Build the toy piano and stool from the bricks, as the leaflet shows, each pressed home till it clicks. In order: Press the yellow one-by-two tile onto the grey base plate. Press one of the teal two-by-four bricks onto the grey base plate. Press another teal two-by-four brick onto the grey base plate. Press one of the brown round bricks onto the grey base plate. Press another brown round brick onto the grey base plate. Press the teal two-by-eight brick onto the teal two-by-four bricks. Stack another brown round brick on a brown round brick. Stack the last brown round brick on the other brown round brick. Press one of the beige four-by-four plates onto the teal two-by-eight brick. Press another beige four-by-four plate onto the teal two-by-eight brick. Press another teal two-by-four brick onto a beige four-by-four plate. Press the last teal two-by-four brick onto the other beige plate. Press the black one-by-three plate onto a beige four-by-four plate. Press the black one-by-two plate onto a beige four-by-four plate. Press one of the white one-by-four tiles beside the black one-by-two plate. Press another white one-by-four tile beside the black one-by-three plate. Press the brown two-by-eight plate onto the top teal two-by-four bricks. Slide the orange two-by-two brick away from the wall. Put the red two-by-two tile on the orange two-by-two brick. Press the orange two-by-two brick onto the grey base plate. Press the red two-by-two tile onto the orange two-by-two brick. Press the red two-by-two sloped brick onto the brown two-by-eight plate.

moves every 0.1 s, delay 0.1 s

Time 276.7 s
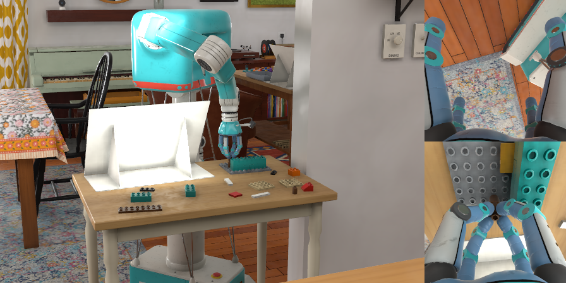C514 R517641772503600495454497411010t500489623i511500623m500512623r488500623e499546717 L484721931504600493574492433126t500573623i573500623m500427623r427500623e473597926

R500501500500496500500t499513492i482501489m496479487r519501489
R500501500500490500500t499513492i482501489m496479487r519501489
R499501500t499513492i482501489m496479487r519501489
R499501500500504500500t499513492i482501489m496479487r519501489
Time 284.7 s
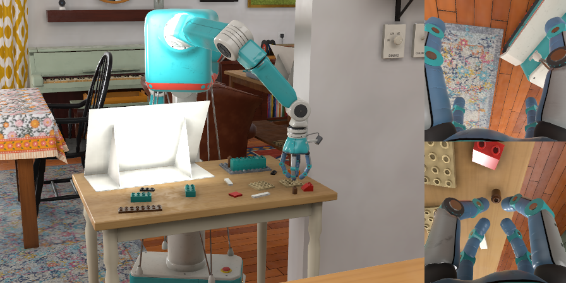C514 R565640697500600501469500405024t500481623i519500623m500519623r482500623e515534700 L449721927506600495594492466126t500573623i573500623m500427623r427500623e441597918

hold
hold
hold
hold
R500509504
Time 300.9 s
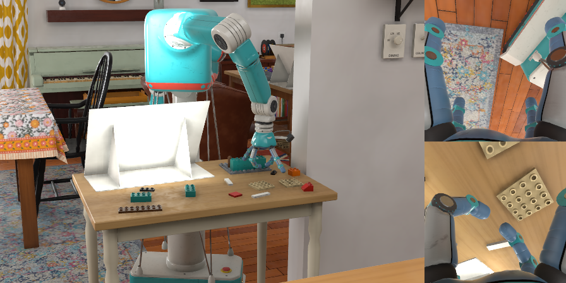C514 R542642727500600500420500440020t500483611i595500609m500517611r405500609e512528699 L449721927506600495594492466126t500573623i573500623m500427623r427500623e442597918

R500504482500504500500i502500498
R500504484500504500500r500500501
R500504486500503500500
R500503488500503500500
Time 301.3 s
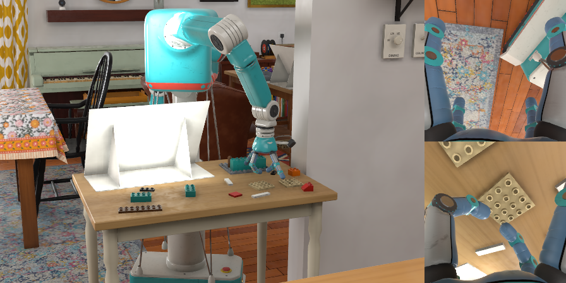C514 R542644719500600500416500445020t500483611i595500610m500517611r404500608e510529698 L449721927506600495594492466126t500573623i573500623m500427623r427500623e442597918

R500503489499503500500
R500503491
R500504493500501500500
R500504495500501500500
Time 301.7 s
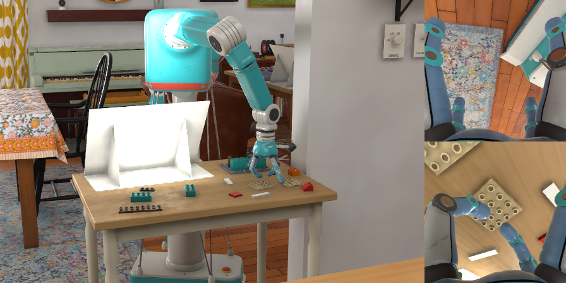C514 R542646714500600500414500449020t500483611i595500610m500517611r404500609e509530697 L449721927506600495594492466126t500573623i573500623m500427623r427500623e442597918

R500502497
R500500499
Re503499501
hold
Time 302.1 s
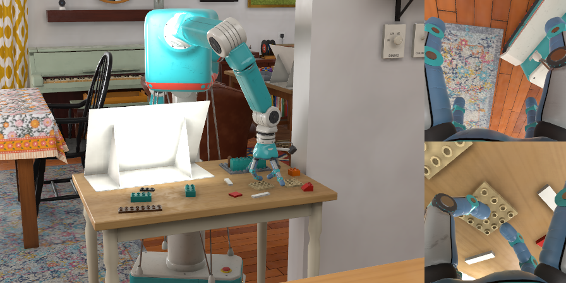C514 R542647712500600500414500449020t500483611i595500610m500517611r404500609e509531697 L449721927506600495594492466126t500573623i573500623m500427623r427500623e442597918

hold
R500506501
R500514502
R500514501
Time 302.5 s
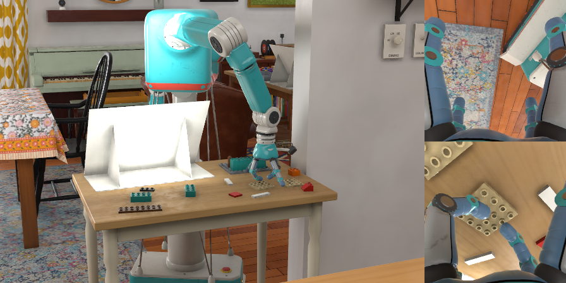C514 R542649713500600500414500449020t500483611i595500610m500517611r404500609e510532698 L449721927506600495594492466126t500573623i573500623m500427623r427500623e441597918

R500510500
R500506500
R500503500
hold
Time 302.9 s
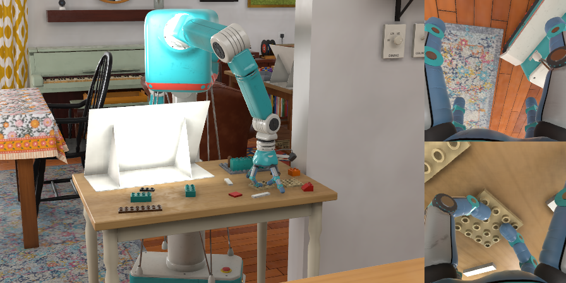C514 R543653713500600500414500449019t500484610i595500610m500517611r404500609e512536699 L449721927506600495594492466126t500573623i573500623m500427623r427500623e441597918

hold
Rt500502501m500496500
Rt500503501m500495500
Rt500503501
Rt500504501m500495500
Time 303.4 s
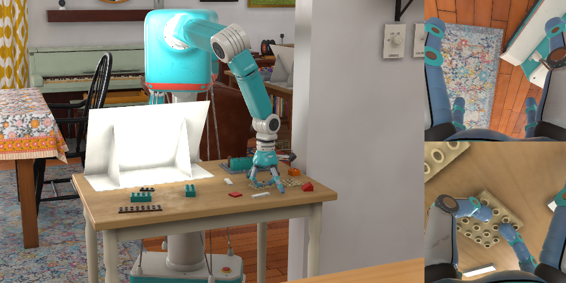C514 R543654713500600500414500449016t500486611i595500610m500515611r404500609e512536699 L449721927506600495594492466126t500573623i573500623m500427623r427500623e441597918

R500502500501500500500m500499500
Rt500505500
Rt500505500
Rt500501499m500498499
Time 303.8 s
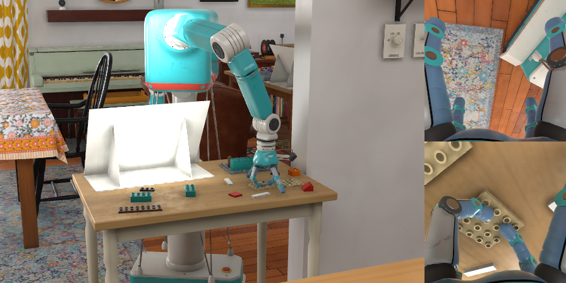C514 R543653713500600500414500449015t500488612i595500610m500517612r404500609e512536699 L449721927506600495594492466126t500573623i573500623m500427623r427500623e441597918

Rt500502498i501500499m500494497
Rt500503497i498500502m500492496r504500503
R498502499i496500504r506500505
R498500499i495500504
R498498499i495500504r505500504
R499494499i496500503r505500504
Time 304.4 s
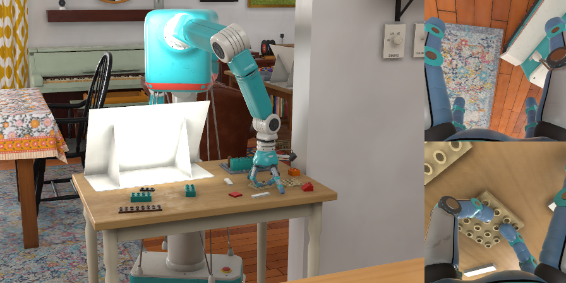C514 R543653713500600500414500449015t500488611i591500613m500516612r409500613e512536699 L449721927506600495594492466126t500573623i573500623m500427623r427500623e441597918

R500489500
R500484501
R499482500
R499487500
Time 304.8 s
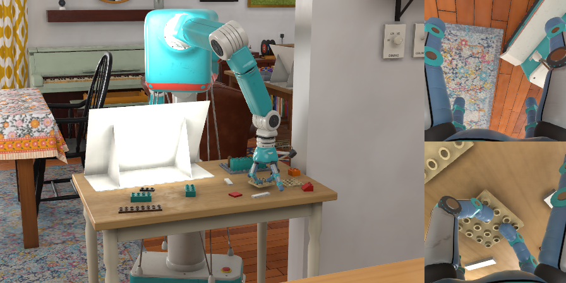C514 R543650713500600500414500449015t500488612i587500616m500516612r413500616e510533698 L449721927506600495594492466126t500573623i573500623m500427623r427500623e441597918

hold
R500499500
hold
R500498503
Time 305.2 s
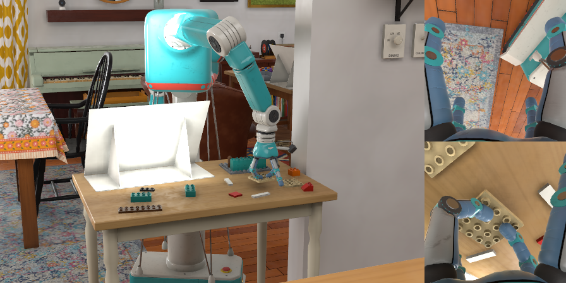C514 R542647713500600500414500449015t500488612i587500616m500516612r414500617e509530697 L449721927506600495594492466126t500573623i573500623m500427623r427500623e441597918

R499492516500502500500
R499485531500504500500e506492503
R499484543500505500500e510494506
R498487551500506500500e514501508
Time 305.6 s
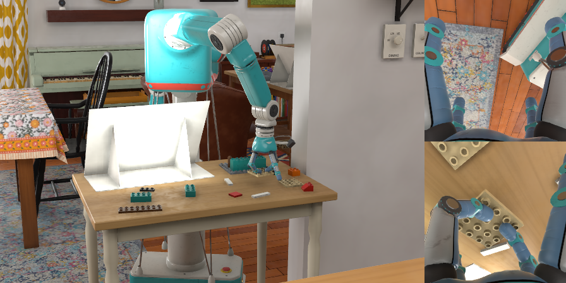C514 R542643722500600500412500453015t500488612i587500616m500516612r414500617e510529698 L449721927506600495594492466126t500573623i573500623m500427623r427500623e441597918

R497490555500507500500e517506510
R497491556500507500500e520509512
R498492555500506500500e523513516
R498494554500506500500e525515519
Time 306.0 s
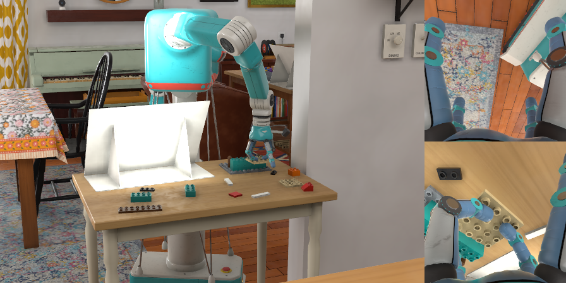C514 R541639745500600500408500461015t500488612i587500616m500516612r414500617e517530702 L449721927506600495594492466126t500573623i573500623m500427623r427500623e442597918

R498496548500506500500e523516520
R498499541500505500500e520516519
R498502530500504500500e515515516
R499505520e510513512
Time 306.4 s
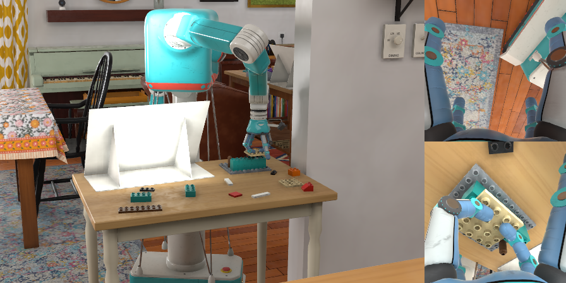C514 R541638765500600500405500468015t500488612i587500616m500516612r414500617e527537710 L449721927506600495594492466126t500573623i573500623m500427623r427500623e441597918

R499503510501501500500e505507507
hold
hold
hold
R500499500
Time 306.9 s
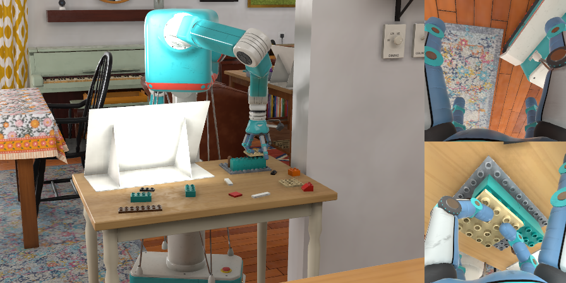C514 R541639769500600501405500470015t500488612i587500616m500516612r414500617e530540713 L449721927506600495594492466126t500573623i573500623m500427623r427500623e441597918

hold
R500501499499500500500
R500503499
R500504499
R500504499
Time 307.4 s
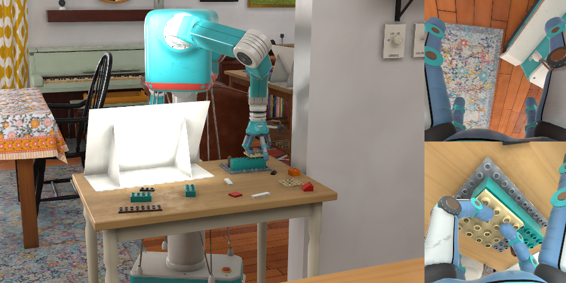C514 R541640768500600500405500470015t500488612i587500616m500516612r414500617e530541713 L449721927506600495594492466126t500573623i573500623m500427623r427500623e441597918

hold
hold
R499504500
R499507500
R499509500
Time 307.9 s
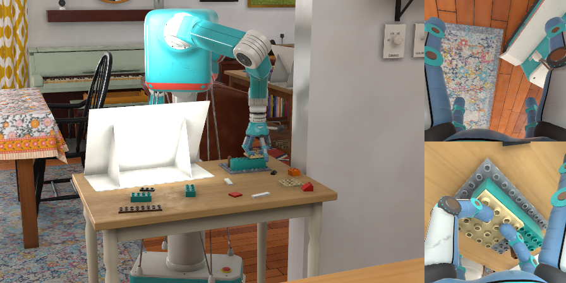C514 R541641768500600500405500470015t500488611i587500616m500517611r414500617e530541713 L449721927506600495594492466126t500573623i573500623m500427623r427500623e441597918

R499512500
R499512500
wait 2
R498507500
R498502500
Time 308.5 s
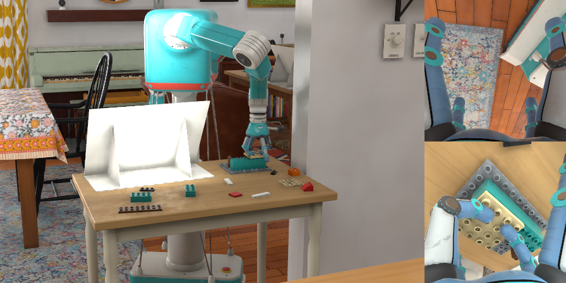C514 R541642768500600500405500470015t500489610i587500616m500517610r414500617e530542714 L449721927507600495594492466126t500573623i573500623m500427623r427500623e441597918

R499498500
R499495500
R499495500
R500496500
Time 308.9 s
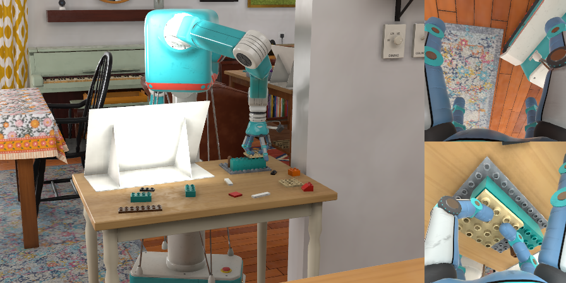C514 R540640768500600500405500470015t500488611i587500616m500516612r414500617e530541713 L449721927506600495594492466126t500573623i573500623m500427623r427500623e441597918

hold
hold
R501500500
hold
R500502501
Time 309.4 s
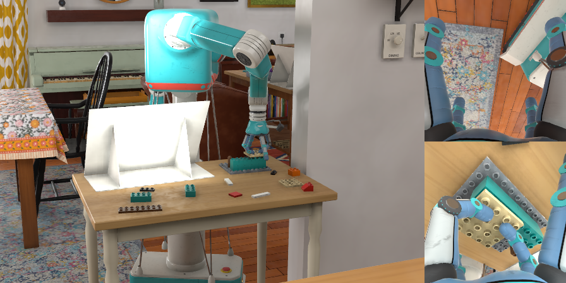C514 R541640768500600500405500470015t500488611i587500616m500516612r414500617e530541713 L449721927506600495594492466126t500573623i573500623m500427623r427500623e441597918

R500503501
hold
hold
hold
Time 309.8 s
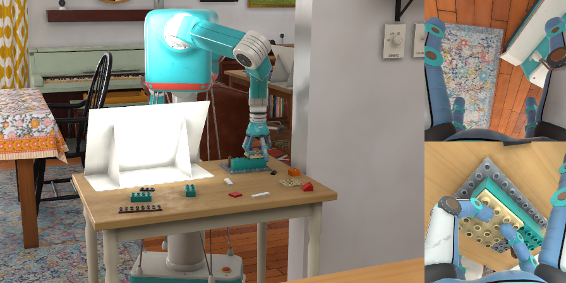C514 R541641769500600500405500470015t500488612i587500616m500516612r414500617e530542713 L449721927506600495594492466126t500573623i573500623m500427623r427500623e441597918

R500502500
R500506500
R500508500
R499510499499500500500
R499510499
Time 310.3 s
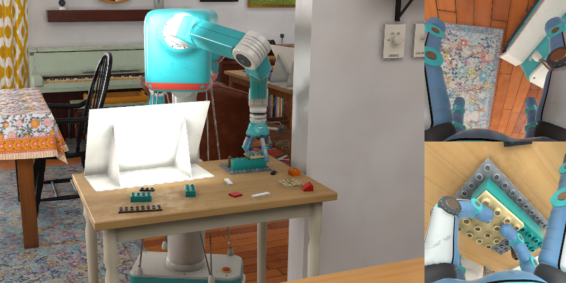C514 R541642769500600500405500470015t500489610i587500616m500517611r414500617e530542713 L449721927507600495594492466126t500573623i573500623m500427623r427500623e441597918

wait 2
R499508499
hold
R499510499
R499512499
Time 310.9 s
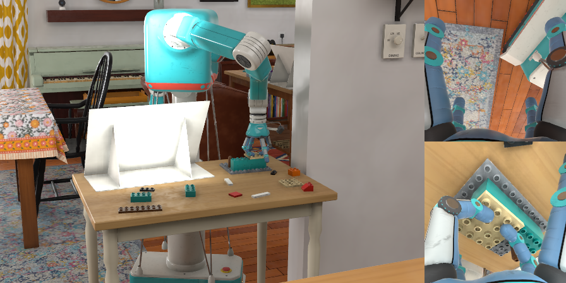C514 R541642769500600499405500470015t500489610i587500616m500517611r414500617e530543714 L449721927507600495594492466126t500573623i573500623m500427623r427500623e441597918

R499512499e502507504
R499511499e503506505
R499504499
R499498499i499500501
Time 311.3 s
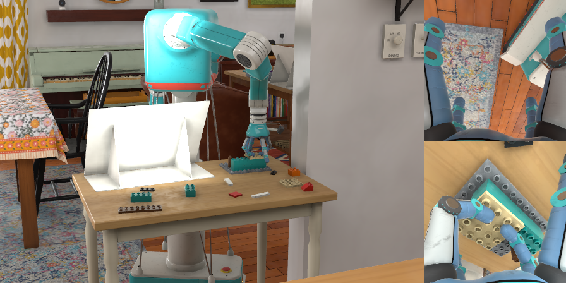C514 R541643769500600499405500470015t500489610i587500616m500518610r414500617e531543714 L449721927507600495594492466126t500573623i573500623m500427623r427500623e441597918

R499497499t500501499i501500499m500494498r497500498
Rt500498500i505500496m500498499r493500495
Rt500495500i507500494m500501500r494500495
Rt500495500i509500493
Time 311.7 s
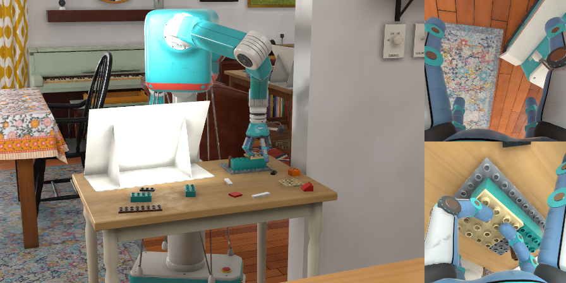C514 R541642768500600499405500470015t500487611i587500616m500516612r412500615e530542714 L449721927506600495594492466126t500573623i573500623m500427623r427500623e441597918

Rt500496500m500502500r497500497
R500498500r496500497
R500495500i503500497r496500497 L500499500
R500490500i502500498
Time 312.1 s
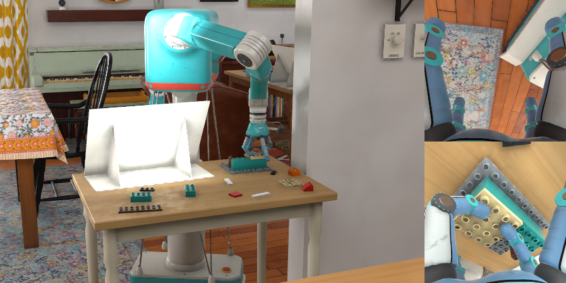C514 R541642768500600499405500470021t500482611i594500610m500517611r410500614e530542714 L449721927506600495594492466126t500573623i573500623m500427623r427500623e441597918

R500482500t500501500r497500497
R500477500i503500497r497500497
R499483500r497500497
hold
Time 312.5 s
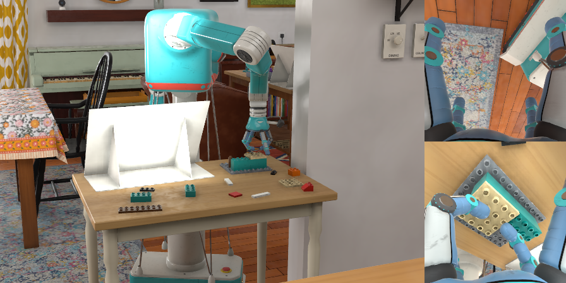C514 R541635768500600499405500470021t500483611i594500611m500518611r408500612e530538712 L449721927506600495594492466126t500573623i573500623m500427623r427500623e441597918

hold
hold
R500497491500493500500m500499500
R500496480501486500500
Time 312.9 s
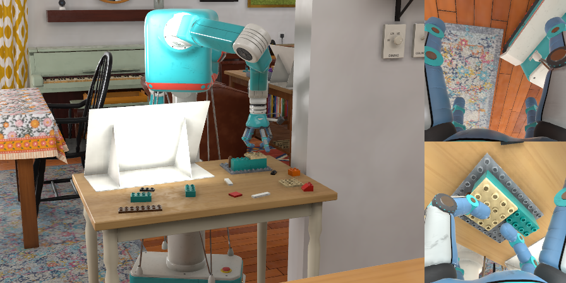C514 R541634768500600499405500469021t500483611i594500610m500518611r408500612e529537712 L449721927506600495594492466126t500573623i573500623m500427623r427500623e441597918

R500497475501483500500e489485489
R501500476500482500500e492486492
R503501477500482500500
R504502477500482500500
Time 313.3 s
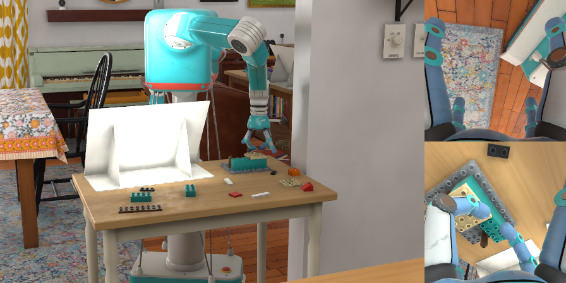C514 R541633758500600500416500446020t500483611i594500610m500517611r408500612e525531708 L449721927506600495594492466126t500573623i573500623m500427623r427500623e442597918

R504503478500482500500
R505503479500482500500
R507503479500482500500
R509504480500482500500
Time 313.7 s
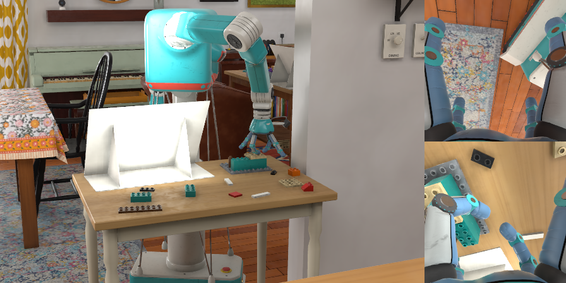C514 R543635749501600500433500425020t500483611i594500610m500517611r408500612e522528705 L449721927506600495594492466126t500573623i573500623m500427623r427500623e442597918

R509505481500482500500
R511504482500482500500
R512504483500482500500e499501499
R513505484500482500500e499503499
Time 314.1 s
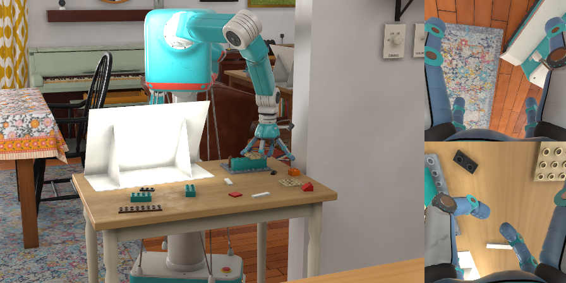C514 R548637740501600500455500410020t500483611i594500610m500517611r408500612e522526705 L449721927506600495594492466126t500573623i573500623m500427623r427500623e442597918

R513505484500482500500
R515505485500482500500
R516505486500481500500
R517506487500481500500
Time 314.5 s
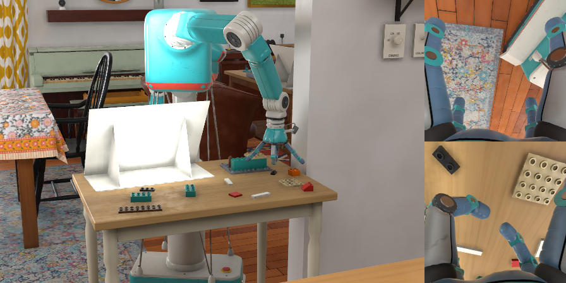C514 R554640734501600500481501402020t500483611i594500610m500517611r408500612e522527705 L449721927506600495594492466126t500573623i573500623m500427623r427500623e442597918

R518506487500482500500
R519506488500482500500
R520507489500482500500
R521508490500482500500
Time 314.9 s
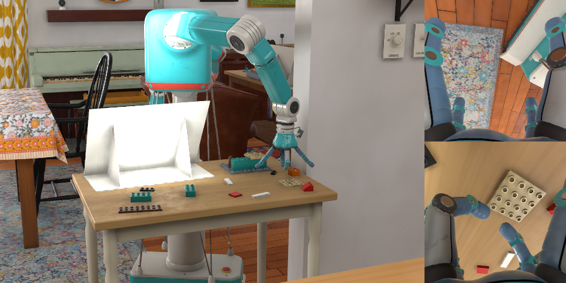C514 R561643728500600501508500400020t500483611i594500610m500517611r408500612e524530707 L449721927506600495594492466126t500573623i573500623m500427623r427500623e442597918

R520510492500484500500
R517511493499486500500
R510506496499492500500
hold
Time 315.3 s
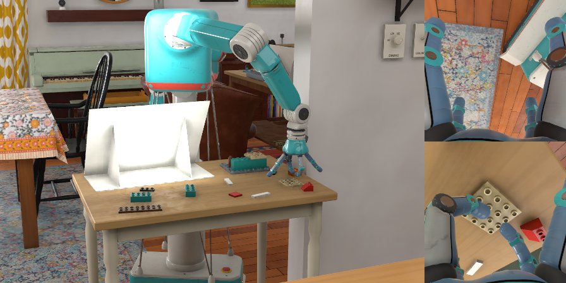C514 R569648725500600500529500404020t500483611i594500610m500517611r408500612e527536710 L449721927506600495594492466126t500573623i573500623m500427623r427500623e442597918

hold
hold
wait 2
R500499499
hold
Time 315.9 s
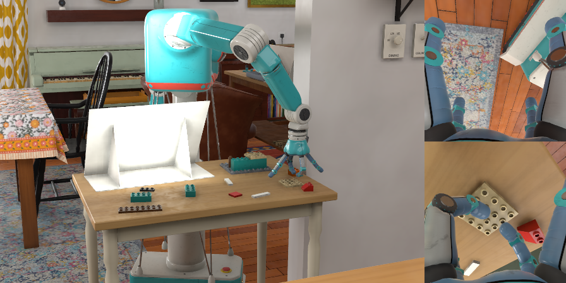C514 R570648725500600500530500405020t500483611i594500610m500517611r408500612e528537710 L449721927506600495594492466126t500573623i573500623m500427623r427500623e442597918

hold
hold
R499506500
R498513500
R499514500
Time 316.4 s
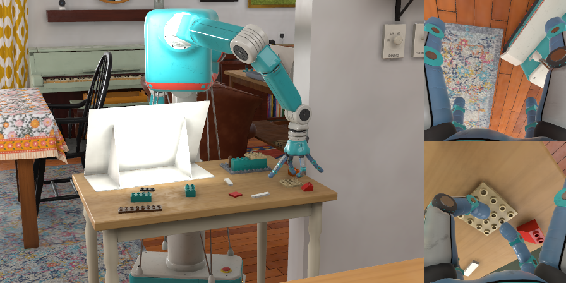C514 R570649724500600500530500405020t500483611i594500610m500517611r408500612e528538710 L449721927506600495594492466126t500573623i573500623m500427623r427500623e442597918

R500510500
R500506500
R500503500
hold
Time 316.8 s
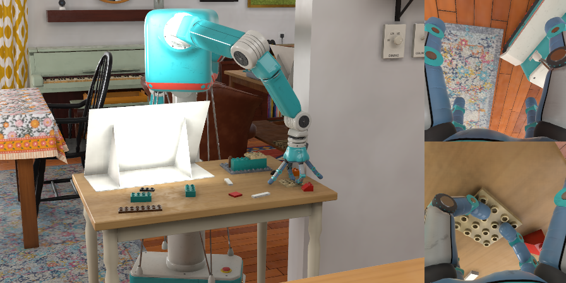C514 R570653724500600500530500405019t500483611i594500610m500516611r408500612e528542712 L449721927506600495594492466126t500573623i573500623m500427623r427500623e442597918

Rm500501501
Ri502500498m500497501
Rm500496501
hold
Rm500496501
Rm500495500
hold
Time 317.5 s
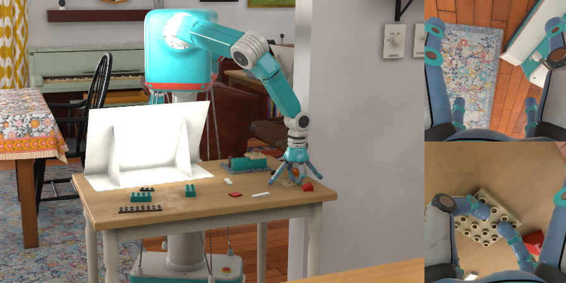C514 R570653724500600500530500405016t500483611i594500611m500513611r408500612e528542712 L449721927506600495594492466126t500573623i573500623m500427623r427500623e442597918

Rm500495500
Rm500494500
Rm500498499
Rt500503498i502500498m500496497r497500497
Rt500505497i499500501m500494495r500500499
R499500502i497500503r502500502
R499498502i496500503r503500502
R499494501i496500503r503500502
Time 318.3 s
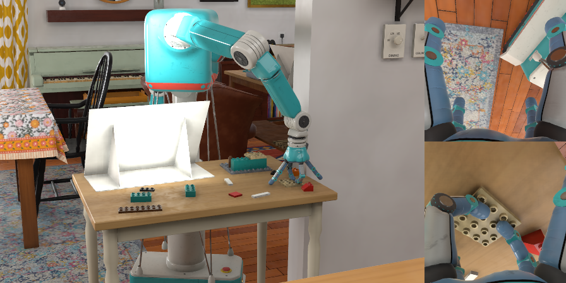C514 R570653724500600500530500405015t500483611i591500613m500512611r410500614e528542712 L449721927506600495594492466126t500573623i573500623m500427623r427500623e442597918

R500489500
R500484500i496500503r504500503
R500482500r505500503
R500488500
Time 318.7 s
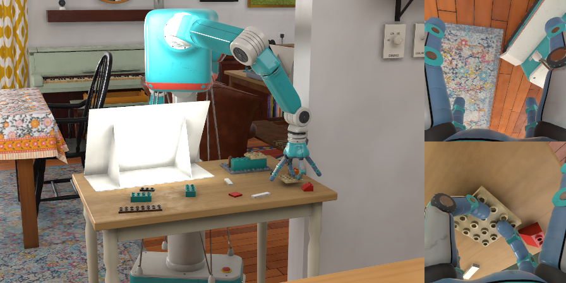C514 R569649724500600500530500405015t500483611i587500616m500512612r413500616e527538710 L449721927506600495594492466126t500573623i573500623m500427623r427500623e442597918

R500495500i499500500r501500501
Ri501500499r502500501
Ri500500499
R499497500i497500502r500500499
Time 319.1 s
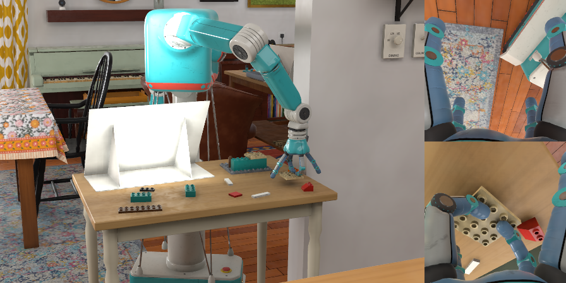C514 R570647724500600500530500405015t500483611i586500617m500512612r417500618e527536710 L449721927506600495594492466126t500573623i573500623m500427623r427500623e442597918

R499490500i495500503r501500500
R500484500i495500503r502500501e498487497
R500487500e500490499
Re502496501
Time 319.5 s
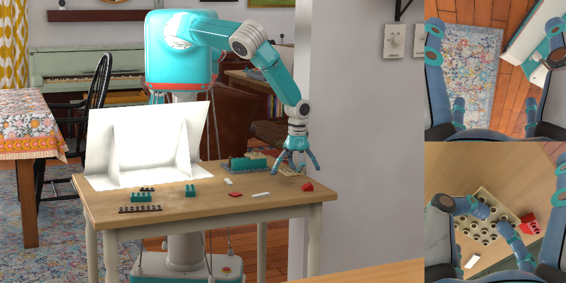C514 R570643724500600500530500405015t500483611i581500619m500512612r419500619e526533709 L449721927506600495594492466126t500573623i573500623m500427623r427500623e441597918

hold
hold
B500500499
B500500491
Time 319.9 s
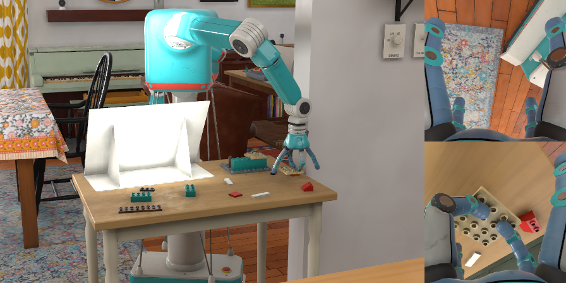C514 R569642724500600500530500405015t500483611i580500620m500512612r420500620e527532709 L449721927506600495594492466126t500573623i573500623m500427623r427500623e441597918

R500499500 B500500476
R499499499 B500500458
L501499500 B500499444
R499499499 L501499500 B500498435
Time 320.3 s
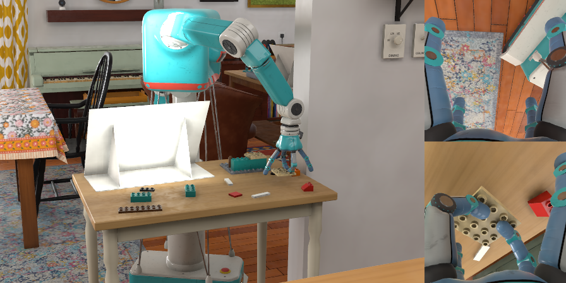C514 R560642717500600500522500402015t500483611i580500620m500512612r420500620e519532706 L456721929506600495591492459126t500573623i573500623m500427623r427500623e446597920

B500498430
R499499500 B500497431
B501495438
B501494450
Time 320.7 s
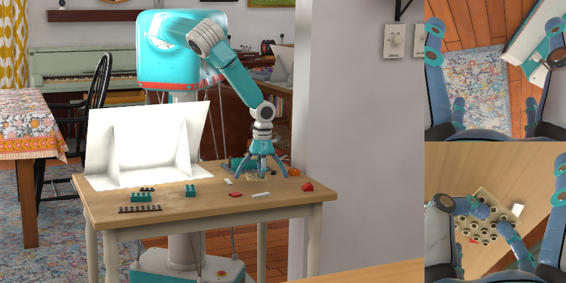C514 R536642704500600500503500400015t500483611i580500620m500512612r420500620e494532701 L474721931505600494582492443126t500573623i573500623m500427623r427500623e462597924

B500494465
R501498501 B499493484
hold
R501499501 L499499500
